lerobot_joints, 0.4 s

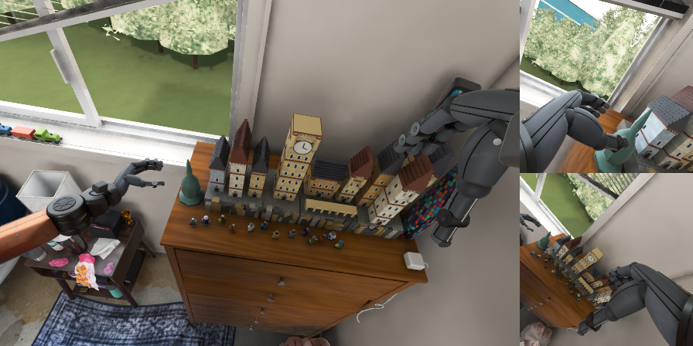R joints 12 -22 12 96 -13 68 -5, 327 -278 542, 0 0 -100, 100 0 0, 81, tips 13 -10 103, 18 89 104, 3 90 105, -11 90 102. L joints 65 94 70 102 -13 -11 -16, 602 113 131, 36 -92 -16, -93 -37 0, 56, tips 13 -5 105, 17 -74 105, 4 -73 105, -10 -74 102. Torso joints 539. Camera 173 -123 701, 65 -5 -76, 9 -99 14
{"right_j1.pos": 11.8, "right_j2.pos": -22.1, "right_j3.pos": 11.9, "right_j4.pos": 96.1, "right_j5.pos": -12.9, "right_j6.pos": 67.9, "right_j7.pos": -5.2, "right_grip.pos": 100, "right_thumb_x.pos": 12.5, "right_thumb_y.pos": -10.3, "right_thumb_z.pos": 103.3, "right_index_x.pos": 17.8, "right_index_y.pos": 89.0, "right_index_z.pos": 104.3, "right_middle_x.pos": 3.3, "right_middle_y.pos": 89.6, "right_middle_z.pos": 105.3, "right_ring_x.pos": -10.6, "right_ring_y.pos": 89.9, "right_ring_z.pos": 102.2, "left_j1.pos": 65.2, "left_j2.pos": 93.8, "left_j3.pos": 70.0, "left_j4.pos": 102.1, "left_j5.pos": -12.6, "left_j6.pos": -11.2, "left_j7.pos": -15.6, "left_grip.pos": 69, "left_thumb_x.pos": 12.7, "left_thumb_y.pos": -5.2, "left_thumb_z.pos": 104.9, "left_index_x.pos": 17.3, "left_index_y.pos": -73.6, "left_index_z.pos": 105.4, "left_middle_x.pos": 3.5, "left_middle_y.pos": -73.3, "left_middle_z.pos": 105.2, "left_ring_x.pos": -10.4, "left_ring_y.pos": -74.3, "left_ring_z.pos": 102.1, "t1.pos": 539.4}

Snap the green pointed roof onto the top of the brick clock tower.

{"right_j1.pos": 11.8, "right_j2.pos": -22.1, "right_j3.pos": 11.9, "right_j4.pos": 96.0, "right_j5.pos": -12.9, "right_j6.pos": 67.9, "right_j7.pos": -5.2, "right_grip.pos": 100, "right_thumb_x.pos": 12.5, "right_thumb_y.pos": -10.3, "right_thumb_z.pos": 103.3, "right_index_x.pos": 17.8, "right_index_y.pos": 89.0, "right_index_z.pos": 104.3, "right_middle_x.pos": 3.3, "right_middle_y.pos": 89.6, "right_middle_z.pos": 105.3, "right_ring_x.pos": -10.6, "right_ring_y.pos": 89.9, "right_ring_z.pos": 102.2, "left_j1.pos": 64.6, "left_j2.pos": 95.1, "left_j3.pos": 69.8, "left_j4.pos": 101.2, "left_j5.pos": -13.3, "left_j6.pos": -11.3, "left_j7.pos": -15.9, "left_grip.pos": 70, "left_thumb_x.pos": 12.8, "left_thumb_y.pos": -4.8, "left_thumb_z.pos": 104.9, "left_index_x.pos": 17.3, "left_index_y.pos": -74.1, "left_index_z.pos": 104.9, "left_middle_x.pos": 3.5, "left_middle_y.pos": -72.6, "left_middle_z.pos": 105.3, "left_ring_x.pos": -10.4, "left_ring_y.pos": -74.3, "left_ring_z.pos": 102.0, "t1.pos": 539.4}
